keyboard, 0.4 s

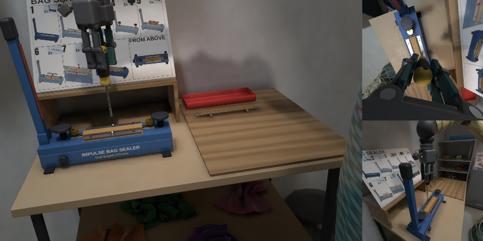R -214 183 842, 1 100 0, 41 0 91, 31. Base. Camera 435, -3 40 92, 100 7 0

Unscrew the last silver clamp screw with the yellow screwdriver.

> d1 s1 e51 x31
